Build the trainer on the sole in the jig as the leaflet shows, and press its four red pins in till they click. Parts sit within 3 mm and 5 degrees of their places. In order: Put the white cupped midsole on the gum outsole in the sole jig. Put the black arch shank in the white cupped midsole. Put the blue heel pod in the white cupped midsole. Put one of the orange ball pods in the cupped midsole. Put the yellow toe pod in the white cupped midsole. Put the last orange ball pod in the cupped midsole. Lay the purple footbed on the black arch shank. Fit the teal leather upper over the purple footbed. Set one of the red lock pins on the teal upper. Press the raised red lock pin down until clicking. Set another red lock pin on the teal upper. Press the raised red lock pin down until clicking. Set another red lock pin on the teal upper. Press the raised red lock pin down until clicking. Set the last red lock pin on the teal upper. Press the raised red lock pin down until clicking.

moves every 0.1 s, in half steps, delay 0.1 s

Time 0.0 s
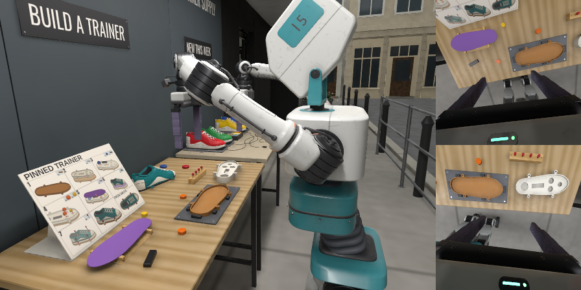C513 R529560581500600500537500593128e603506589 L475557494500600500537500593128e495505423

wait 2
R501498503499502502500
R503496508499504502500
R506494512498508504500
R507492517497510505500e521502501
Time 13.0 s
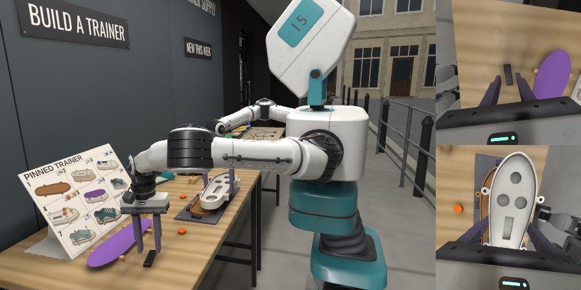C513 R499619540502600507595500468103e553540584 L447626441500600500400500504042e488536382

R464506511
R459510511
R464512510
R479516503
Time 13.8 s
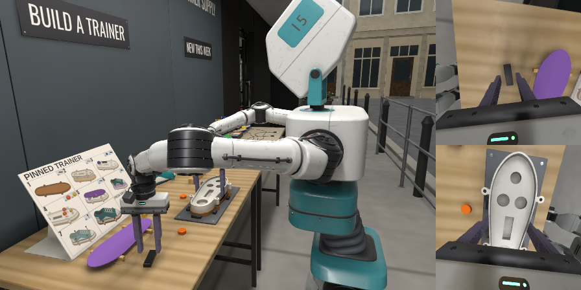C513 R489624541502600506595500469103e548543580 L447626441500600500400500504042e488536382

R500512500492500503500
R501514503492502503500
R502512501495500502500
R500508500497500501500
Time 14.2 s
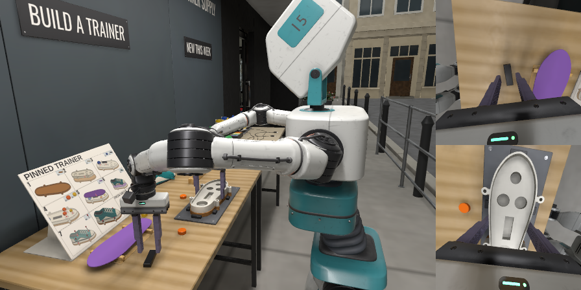C513 R489626540500600501595501469103e550545582 L447626441500600500400500504042e488536382

hold
R500502500500500500500
hold
R500502500500500500518
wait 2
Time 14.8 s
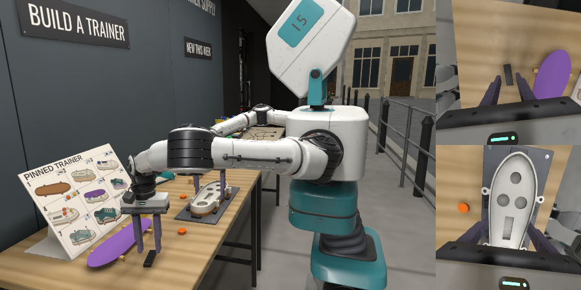C513 R489627540500600500595500469103e550546582 L447626441500600500400500504042e488536382

hold
hold
hold
R500478500 L500512500
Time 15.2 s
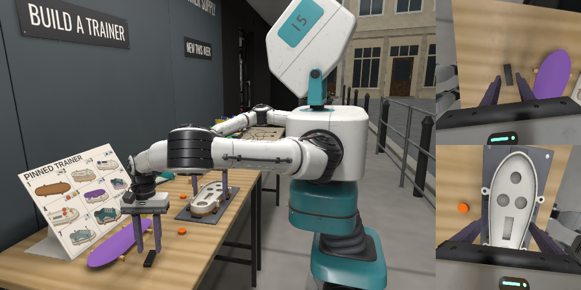C513 R489627540500600500595500469121e550546582 L447626441500600500400500504042e488536382

R504456502500498500500 L500524500
R523442509500488500500 L498528499501500503500
R546438515500478500460 L497522501501500503460
R559442521500470500460 L502512501500500500460
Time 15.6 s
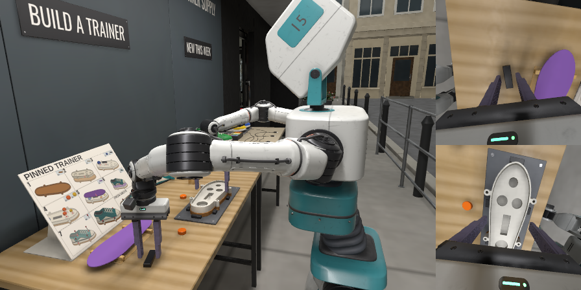C513 R494615542499600500597501477121e555540586 L447631441499600500400499504042e487538383

R564452524500466500460e558476537 L500502500500500500460
R568458526501464498460e560476533 L500500500
R570460525499464497460 L500500500500500500473
R570462525499464497470
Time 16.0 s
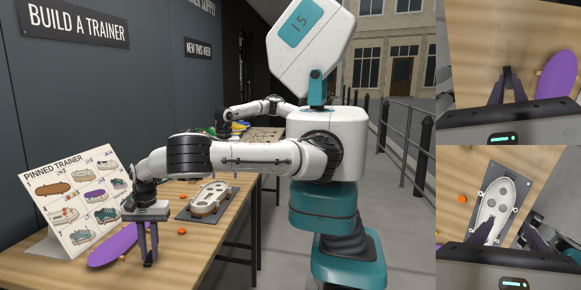C513 R509605547499600500600501505081e569536594 L447631441500600500400500504021e487538383

R568466526501466498500
R568466524501466498500
R568466524501464498500
R568466526499464497500
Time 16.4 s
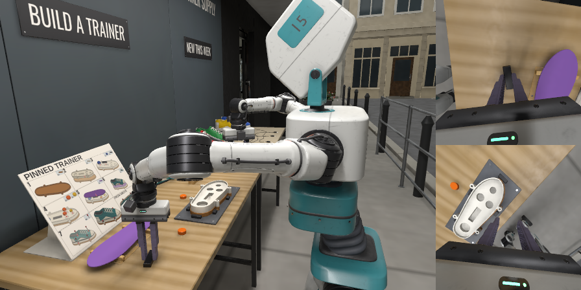C513 R524597553499600500595501532051e584535599 L447631441500600500400500504021e487538383

R568468526499466497500
R568468526501466498500
R568470524501464498500
R564476524501466498500
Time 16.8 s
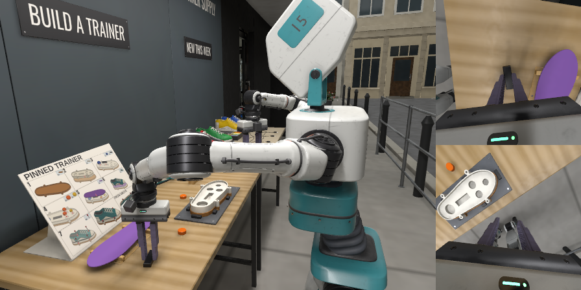C513 R540590558499600500582501557051e600538602 L447631441500600500400500504021e487538383

R559484521501470498500
R543494516501478498500
R528504511501486498500
R513506504499492497500
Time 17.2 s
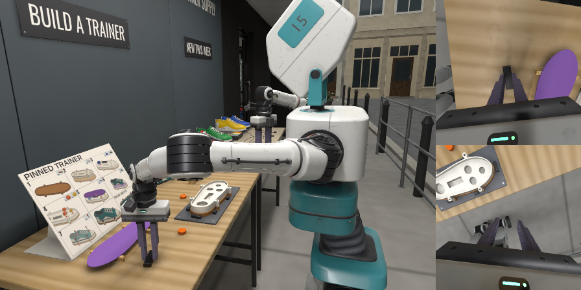C513 R550588562499600500571500570051e611541602 L447631441500600500400500504021e487538383

hold
hold
L502478505
L506456516500502500500
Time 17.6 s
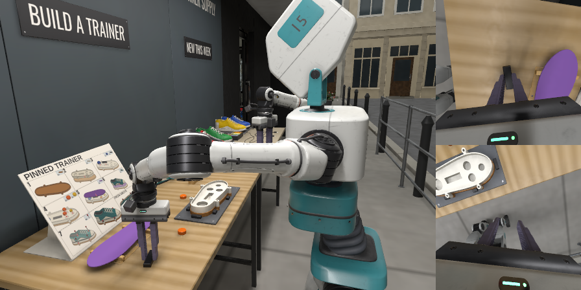C513 R550589562500600500570500571051e611541602 L447630442499600500400499504021e488537383

L518448542500504500500
L530450567500506500500
L535458583498506499500e488470554
L538466591500506500500e486470566
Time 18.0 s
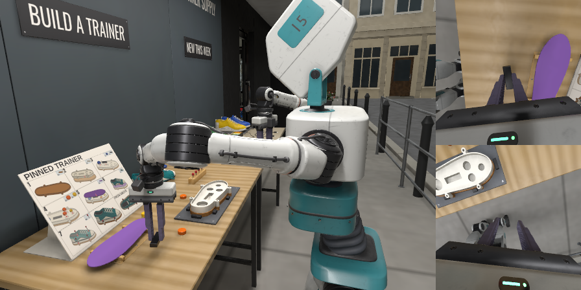C513 R550588562500600500570500571051e611541602 L453619455499600500400499508021e486532390

L539474594500508500500
L541480595501508498500
L541484595501508498500
L541486595502508501500
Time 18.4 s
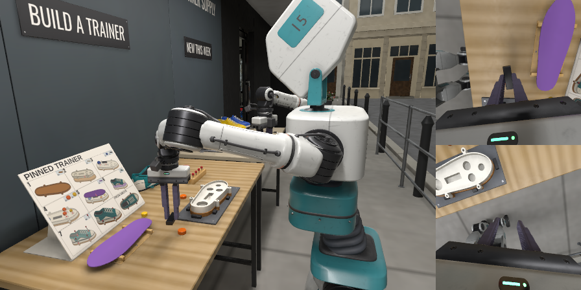C513 R550589562500600500570500571051e611541602 L462614476500600499401500514021e483528407

L541488595502508501500
L540490597500508500500e506494585
L540490597500508500500e511494587
L540490597502508501500e515500585
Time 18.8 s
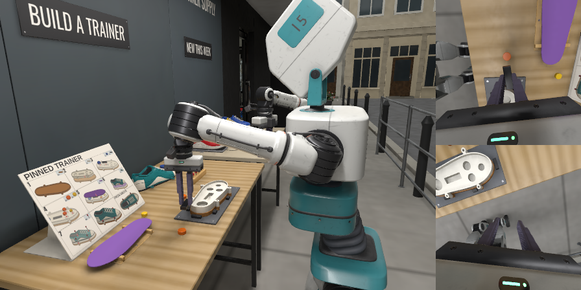C513 R550589562500600500570500571051e611541602 L471611498500600499402500520021e485527426

L540494597502508501500e519506585
L538498596502508501500e525510587
L540500597502508501500
L541502595502508501500
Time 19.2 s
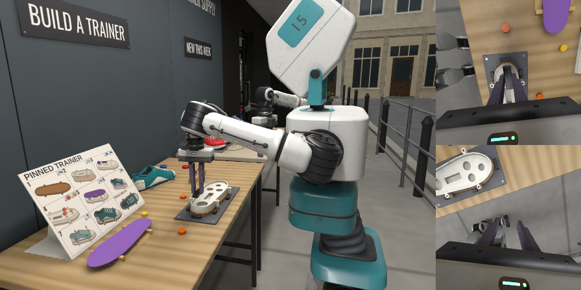C513 R550589562500600500570500571051e611541602 L481610520500600500404500526021e490530447

L539514590500508500500
L533524580502506501500
L521534550502504501500
L507536519
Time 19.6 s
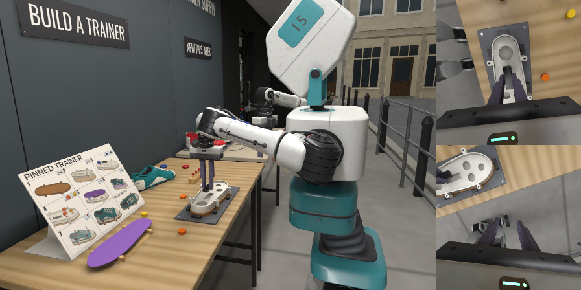C513 R550589562500600500570500571051e611541602 L488615536500600499405500531021e499537463

L498522504
hold
hold
hold
L498512499
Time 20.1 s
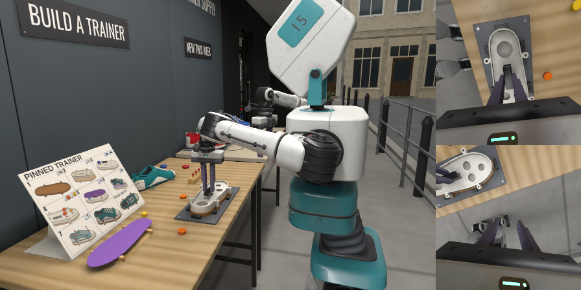C513 R550589562500600500570500571051e611541602 L488618536500600500405500531021e499539463

L497524501
L497526501
L498520499
L500510500
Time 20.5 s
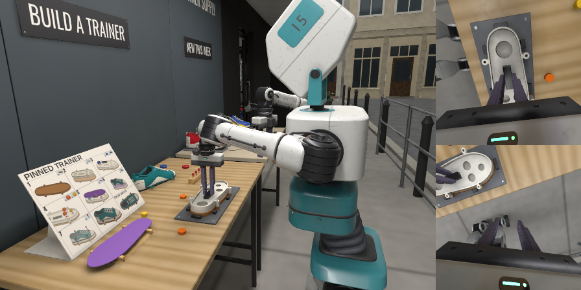C513 R550589562500600500570500571051e611541602 L487623536500600500405500531021e499541464

hold
hold
L500500500500500500510
L500500500500500500506
hold
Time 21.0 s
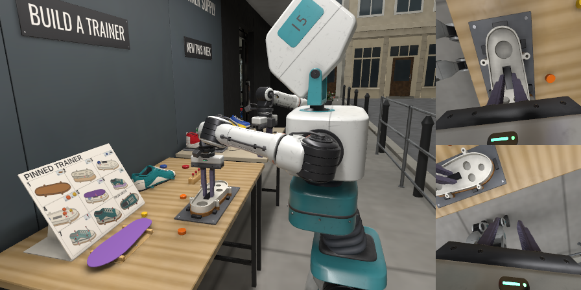C513 R550589562500600500570500571051e611541602 L487624537500600500405500531021e499542464

hold
hold
hold
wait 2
L501478498
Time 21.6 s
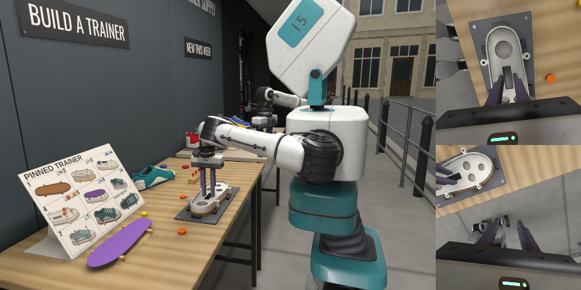C513 R550589562500600500570500571051e611541602 L487624537500600500405500531027e499542464

L500458491
L495452460
L492458425500498500500
L488468405
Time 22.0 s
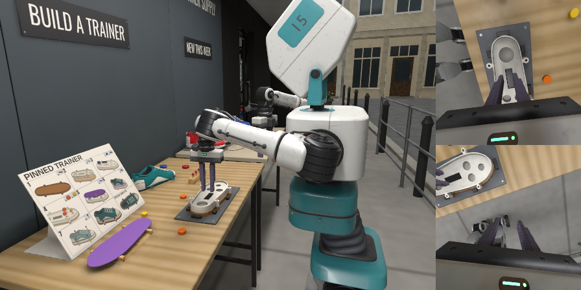C513 R550589562500600500570500571051e611541602 L486614528499600500405499530027e494533454

L488480399499498497537e463460402
L487488396499498497500
L488492395
L489498393498498499500
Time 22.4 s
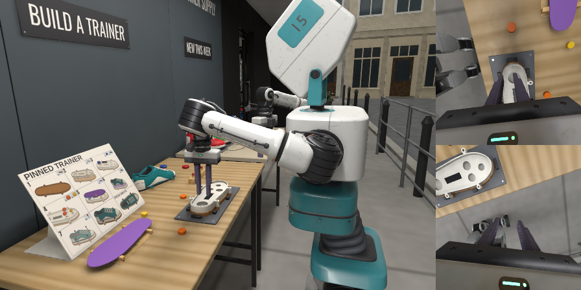C513 R550589562500600500570500571051e611541602 L484611505499600501404499529043e486526431

L488500395498496499500
L488500395
L487500394498498499500e502492403
L488502395e509494407
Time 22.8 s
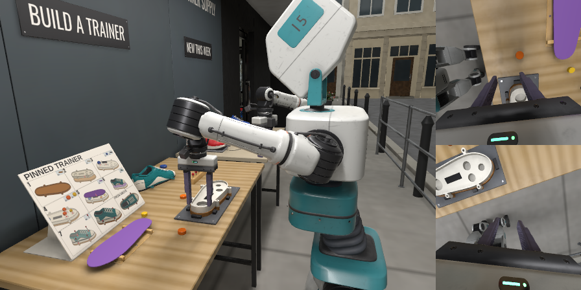C513 R550588562500600500570500571051e611541602 L481611482500600501404499527064e485524409

L487502396498498499500
L487504396498496499500
L488506395
L488506395498498499500
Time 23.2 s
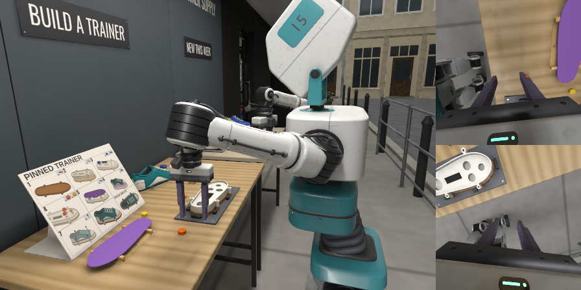C513 R550589562500600500570500571051e611541602 L478611458500600501403499525064e489526386

L489504397e540516411
L489504397498498499500
L487506398
L487506396497498501500
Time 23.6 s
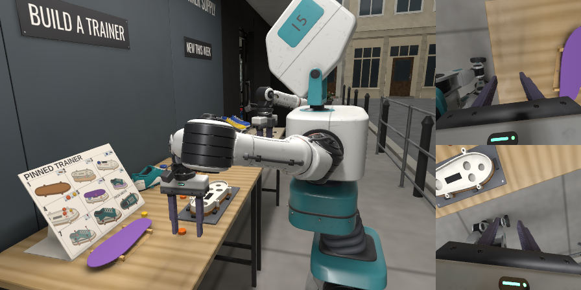C513 R550589562500600500570500571051e611541602 L475612435500600501403500524064e500532365

L489506397497496501500
L487508396
L487508396498498499500
L487508396
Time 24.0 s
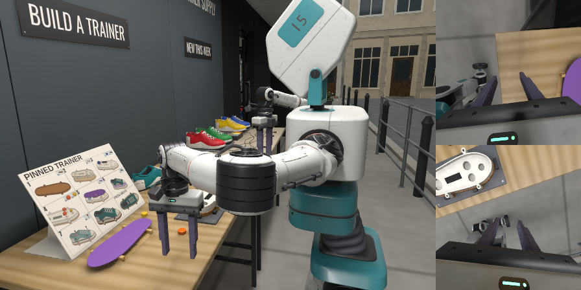C513 R550589562500600500570500571051e611541602 L473614412500600501402500522064e515543349

L486508396497498501500
L487510396497496501500
L487510398
L487512403498498499500
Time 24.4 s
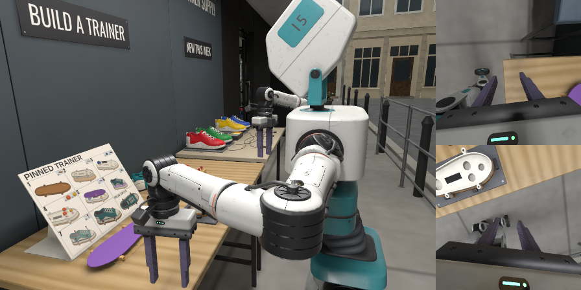C513 R550589562500600500570500571051e611541602 L470616389500600501402499520064e529553341

L488516410498498499500
L493518432
L496518458497498501500
L496510480
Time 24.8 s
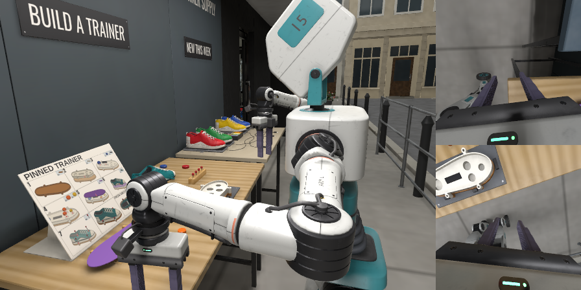C513 R550589562500600500570500571051e611541602 L468620374500600501402500519064e535557339

hold
hold
hold
hold
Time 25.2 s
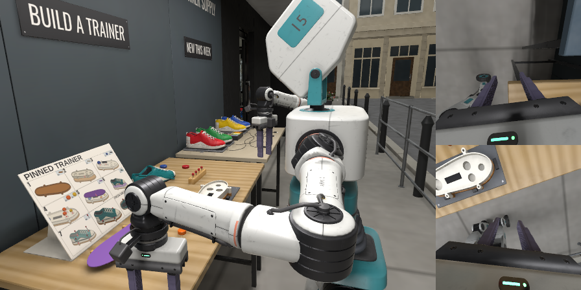C513 R550589562500600500570500571051e611541602 L468620373500600500402500519064e535557339

hold
B500500495
B500500485
B500500475
R502500501 L499500502 B500500465
